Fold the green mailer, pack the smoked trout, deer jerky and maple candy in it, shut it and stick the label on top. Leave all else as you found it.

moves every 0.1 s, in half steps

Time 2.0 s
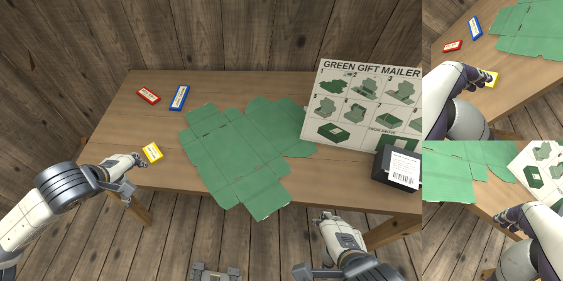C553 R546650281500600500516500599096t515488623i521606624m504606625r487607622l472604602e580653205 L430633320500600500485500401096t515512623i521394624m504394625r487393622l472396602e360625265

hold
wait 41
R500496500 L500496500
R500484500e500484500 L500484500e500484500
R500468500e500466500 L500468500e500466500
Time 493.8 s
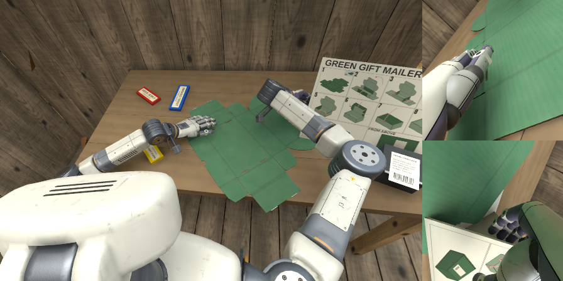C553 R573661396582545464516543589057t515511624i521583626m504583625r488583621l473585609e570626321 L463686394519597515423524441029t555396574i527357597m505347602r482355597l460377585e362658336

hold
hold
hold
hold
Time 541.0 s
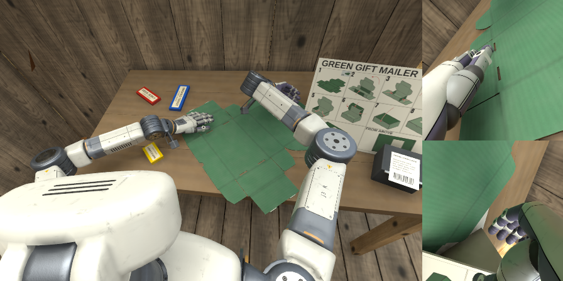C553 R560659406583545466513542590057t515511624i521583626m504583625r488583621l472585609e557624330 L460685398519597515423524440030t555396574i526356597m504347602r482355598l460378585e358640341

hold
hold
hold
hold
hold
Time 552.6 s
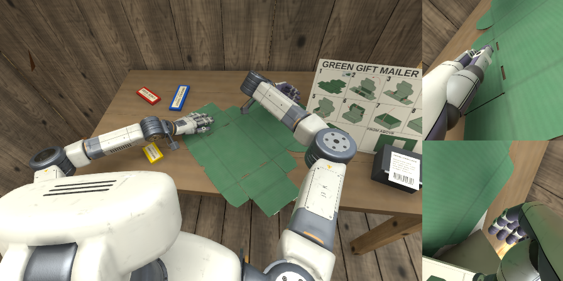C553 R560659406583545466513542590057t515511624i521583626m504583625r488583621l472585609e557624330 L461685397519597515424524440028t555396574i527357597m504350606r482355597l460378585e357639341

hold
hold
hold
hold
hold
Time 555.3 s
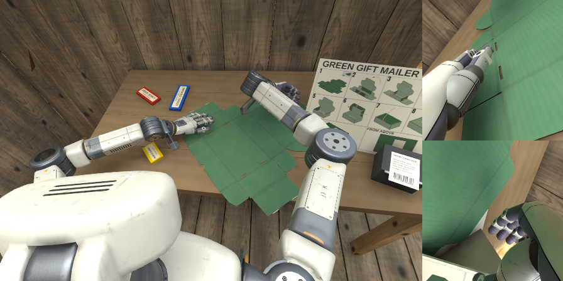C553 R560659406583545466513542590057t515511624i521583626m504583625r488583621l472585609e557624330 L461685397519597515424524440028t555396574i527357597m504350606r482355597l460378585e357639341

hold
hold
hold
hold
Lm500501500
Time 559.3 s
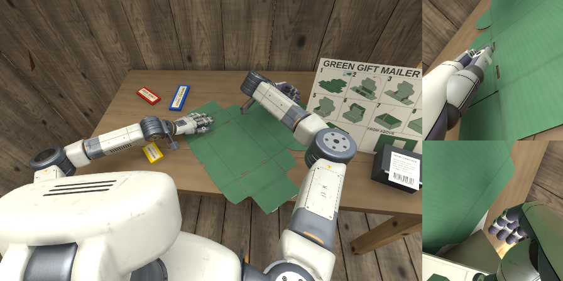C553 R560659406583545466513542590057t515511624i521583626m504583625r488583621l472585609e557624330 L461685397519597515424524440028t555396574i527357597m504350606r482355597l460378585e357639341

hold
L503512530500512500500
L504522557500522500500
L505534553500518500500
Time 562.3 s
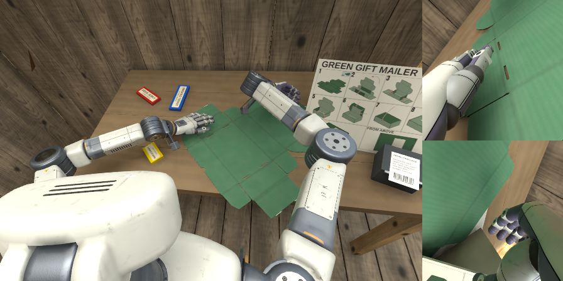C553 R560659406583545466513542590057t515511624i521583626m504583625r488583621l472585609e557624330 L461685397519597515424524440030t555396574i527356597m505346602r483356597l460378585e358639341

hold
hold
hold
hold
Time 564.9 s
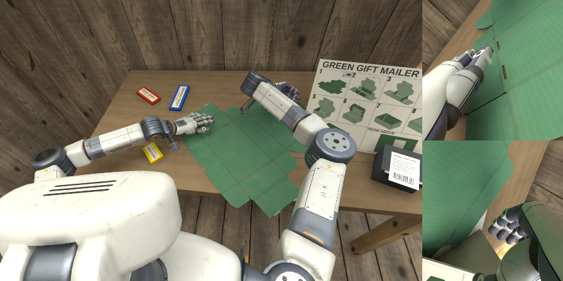C553 R560659406583545466513542590057t515511624i521583626m504583625r488583621l472585609e557624330 L461685397519597515424524440030t555396574i527356597m505346602r483356597l460378585e358639341

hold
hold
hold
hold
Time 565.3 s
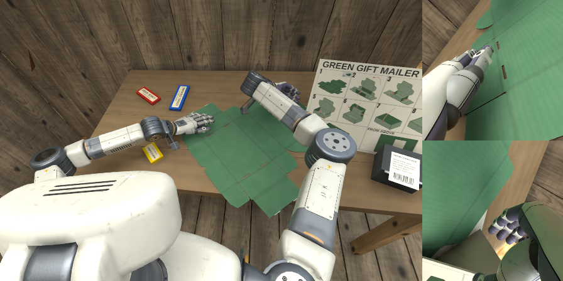C553 R560659406583545466513542590057t515511624i521583626m504583625r488583621l472585609e557624330 L461685397519597515424524440030t555396574i527356597m505346602r483356597l460378585e358639341

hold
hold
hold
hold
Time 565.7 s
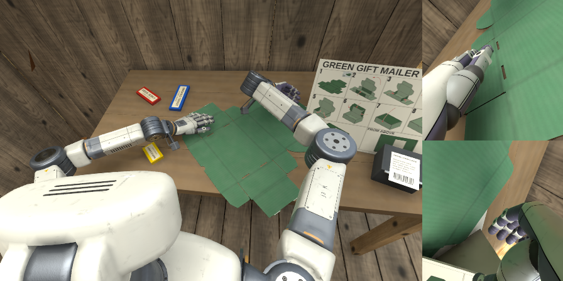C553 R560659406583545466513542590057t515511624i521583626m504583625r488583621l472585609e557624330 L461685397519597515424524440030t555396574i527356597m505346602r483356597l460378585e358639341

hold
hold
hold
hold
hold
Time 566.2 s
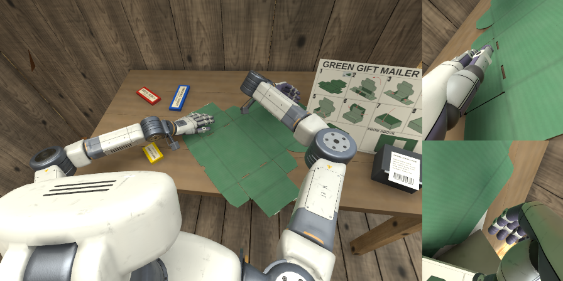C553 R560659406583545466513542590057t515511624i521583626m504583625r488583621l472585609e557624330 L461685397519597515424524440030t555396574i527356597m505346602r483356597l460378585e358639341

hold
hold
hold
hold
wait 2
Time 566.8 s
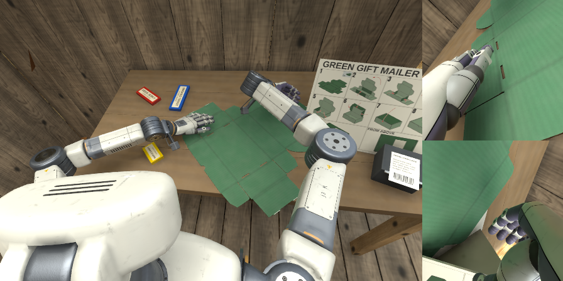C553 R560659406583545466513542590057t515511624i521583626m504583625r488583621l472585609e557624330 L461685397519597515424524440030t555396574i527356597m505346602r483356597l460378585e358639341

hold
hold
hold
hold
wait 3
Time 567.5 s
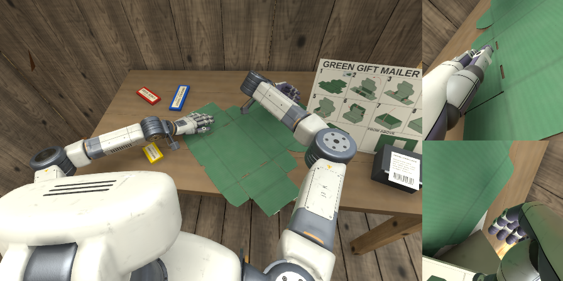C553 R560659406583545466513542590057t515511624i521583626m504583625r488583621l472585609e557624330 L461685397519597515424524440030t555396574i527356597m505346602r483356597l460378585e358639341

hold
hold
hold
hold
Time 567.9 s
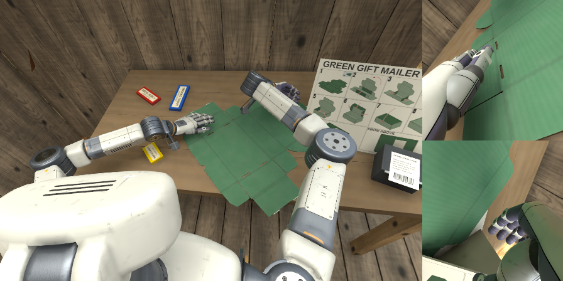C553 R560659406583545466513542590057t515511624i521583626m504583625r488583621l472585609e557624330 L461685397519597515424524440030t555396574i527356597m505346602r483356597l460378585e358639341

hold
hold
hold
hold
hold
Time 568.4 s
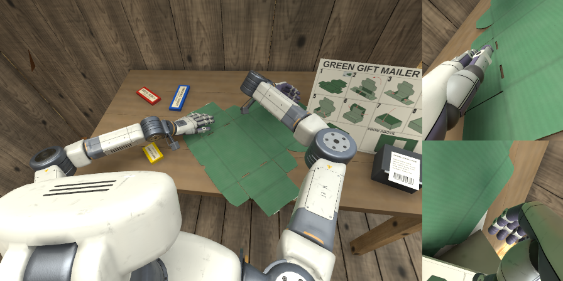C553 R560659406583545466513542590057t515511624i521583626m504583625r488583621l472585609e557624330 L461685397519597515424524440030t555396574i527356597m505346602r483356597l460378585e358639341

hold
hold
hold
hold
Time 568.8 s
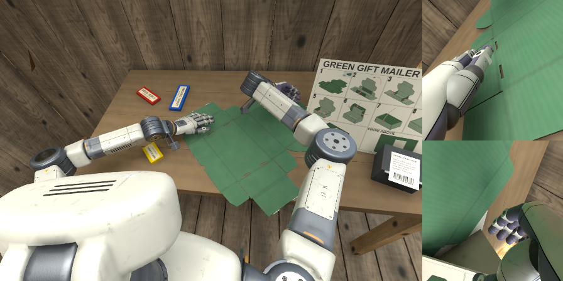C553 R560659406583545466513542590057t515511624i521583626m504583625r488583621l472585609e557624330 L461685397519597515424524440030t555396574i527356597m505346602r483356597l460378585e358639341

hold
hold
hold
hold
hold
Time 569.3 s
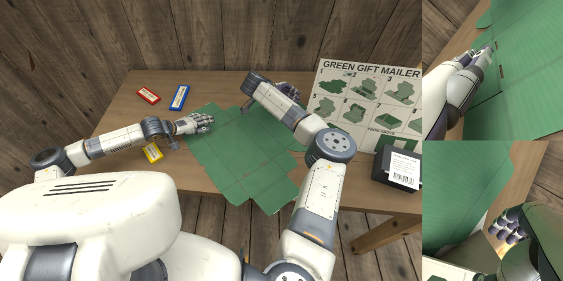C553 R560659406583545466513542590057t515511624i521583626m504583625r488583621l472585609e557624330 L461685397519597515424524440030t555396574i527356597m505346602r483356597l460378585e358639341

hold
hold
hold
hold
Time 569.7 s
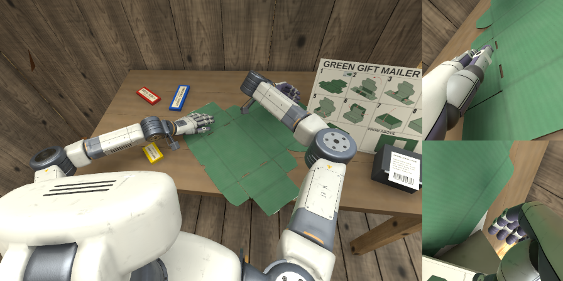C553 R560659406583545466513542590057t515511624i521583626m504583625r488583621l472585609e557624330 L461685397519597515424524440030t555396574i527356597m505346602r483356597l460378585e358639341

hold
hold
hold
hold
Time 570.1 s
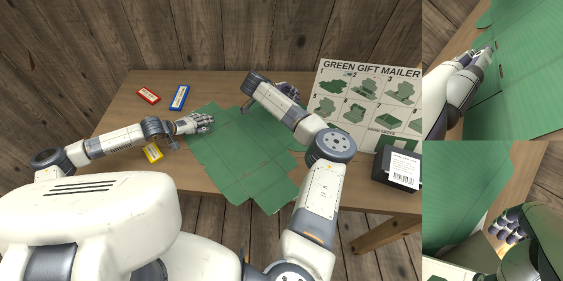C553 R560659406583545466513542590057t515511624i521583626m504583625r488583621l472585609e557624330 L461685397519597515424524440030t555396574i527356597m505346602r483356597l460378585e358639341

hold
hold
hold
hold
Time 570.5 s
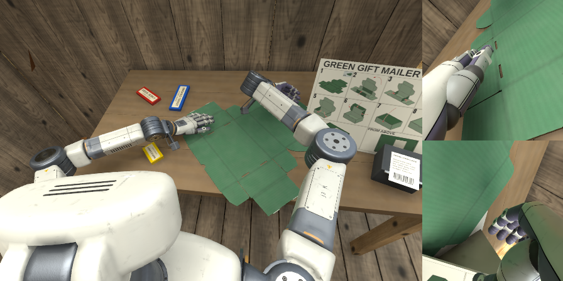C553 R560659406583545466513542590057t515511624i521583626m504583625r488583621l472585609e557624330 L461685397519597515424524440030t555396574i527356597m505346602r483356597l460378585e358639341

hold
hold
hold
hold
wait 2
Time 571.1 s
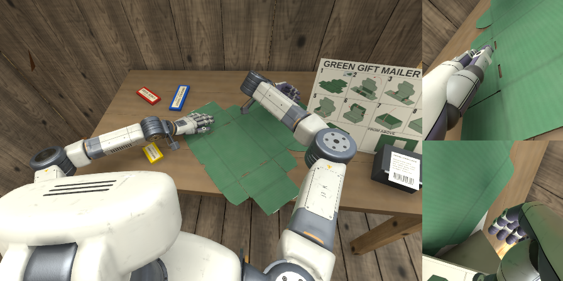C553 R560659406583545466513542590057t515511624i521583626m504583625r488583621l472585609e557624330 L461685397519597515424524440030t555396574i527356597m505346602r483356597l460378585e358639341

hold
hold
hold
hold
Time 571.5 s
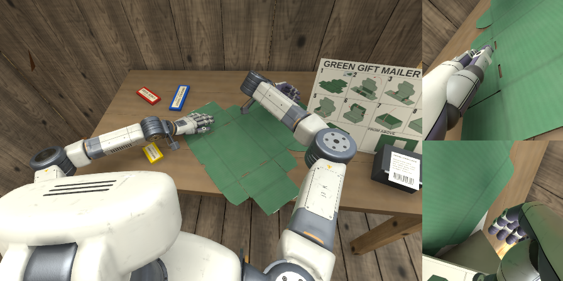C553 R560659406583545466513542590057t515511624i521583626m504583625r488583621l472585609e557624330 L461685397519597515424524440030t555396574i527356597m505346602r483356597l460378585e358639341

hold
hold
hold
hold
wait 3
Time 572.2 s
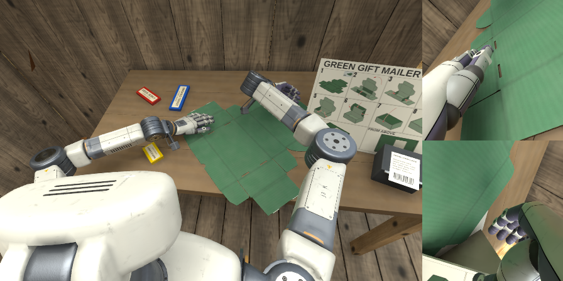C553 R560659406583545466513542590057t515511624i521583626m504583625r488583621l472585609e557624330 L461685397519597515424524440030t555396574i527356597m505346602r483356597l460378585e358639341

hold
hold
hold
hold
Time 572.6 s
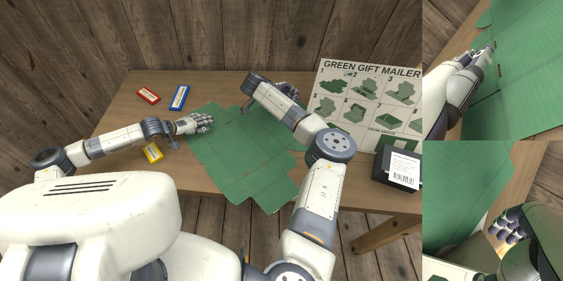C553 R560659406583545466513542590057t515511624i521583626m504583625r488583621l472585609e557624330 L461685397519597515424524440030t555396574i527356597m505346602r483356597l460378585e358639341

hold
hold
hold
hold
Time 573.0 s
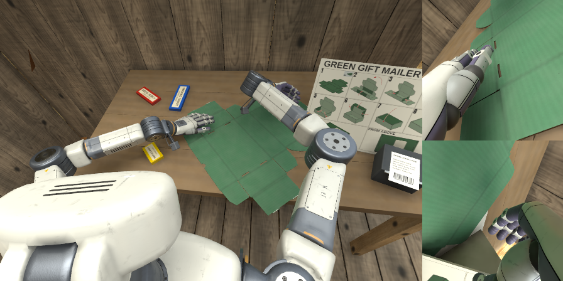C553 R560659406583545466513542590057t515511624i521583626m504583625r488583621l472585609e557624330 L461685397519597515424524440030t555396574i527356597m505346602r483356597l460378585e358639341

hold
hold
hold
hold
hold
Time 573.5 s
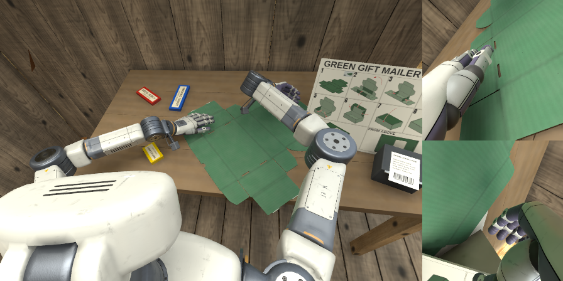C553 R560659406583545466513542590057t515511624i521583626m504583625r488583621l472585609e557624330 L461685397519597515424524440030t555396574i527356597m505346602r483356597l460378585e358639341

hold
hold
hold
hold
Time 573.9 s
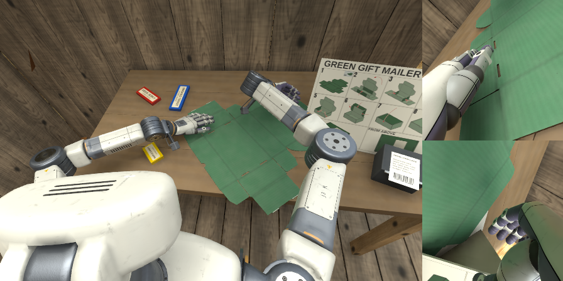C553 R560659406583545466513542590057t515511624i521583626m504583625r488583621l472585609e557624330 L461685397519597515424524440030t555396574i527356597m505346602r483356597l460378585e358639341

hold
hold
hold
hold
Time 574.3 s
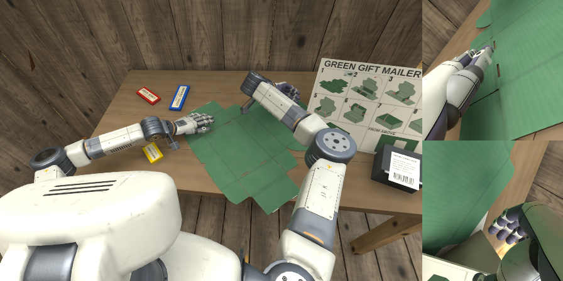C553 R560659406583545466513542590057t515511624i521583626m504583625r488583621l472585609e557624330 L461685397519597515424524440030t555396574i527356597m505346602r483356597l460378585e358639341

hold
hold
L505510529500512500500
L507522556500522500500
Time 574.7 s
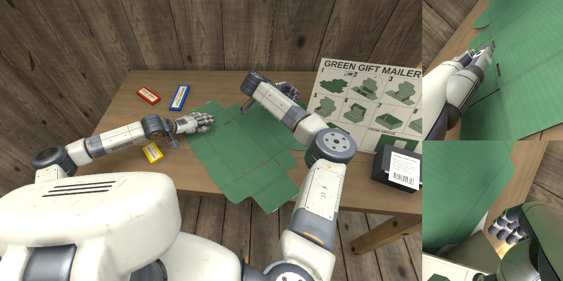C553 R560659406583545466513542590057t515511624i521583626m504583625r488583621l472585609e557624330 L461686400519597514420524444030t555396574i527356597m505346602r483356597l460378585e359639342

L506534551501518498500
L504542524501508498500
L500548504500502500500
L499542497
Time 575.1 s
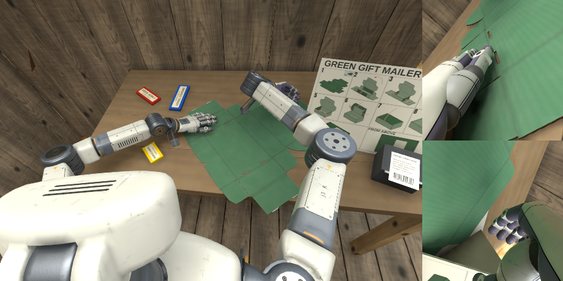C553 R560659406583545466513542590057t515511624i521583626m504583625r488583621l472585609e557624330 L462694406521597514418525449031t555396574i527355595m505344599r483355596l460378585e363641344

L496532491499496502500r500499500
L495524482498492503500i500502502m500504505r500500501
L495518471495490504500i500504504m500504505r500502503
L493516462494488506500i500505505m500505506r500504505
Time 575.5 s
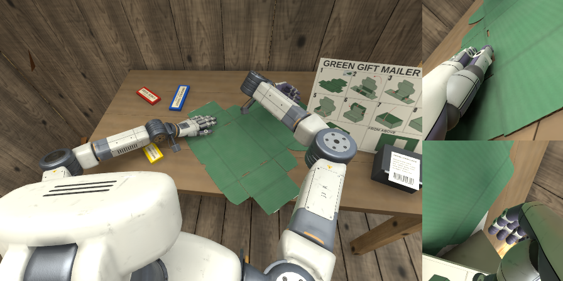C553 R560659406583545466513542590057t515511624i521583626m504583625r488583621l472585609e557624330 L462696403523596516420528446034t555396574i526353592m504342596r482352593l460378585e361643342

L492516464494488506500i501504505m500506507r500505506l500500501
L492512471496490507500i501503504m501506508r501506507e491504492
L495492482496494507500i501503505m501506508
L496468491i501505506m501508509
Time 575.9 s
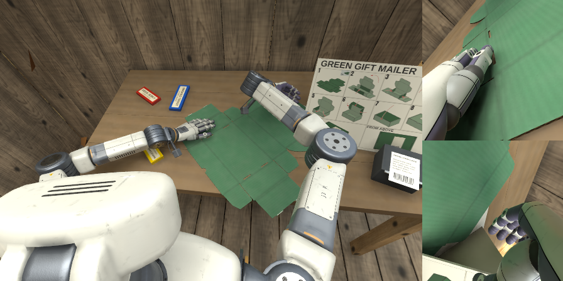C553 R560659406583545466513542590057t515511624i521583626m504583625r488583621l472585609e557624330 L461694397521596517424527441031t555396574i527355595m504345600r482355598l460377586e358645340

L498450496i501505506m500509509r501505505
L500444500i500502501m500506506r500501501l500500499
L500460500i500499498m500498498r500498498
Li499498497m500496496r500497497
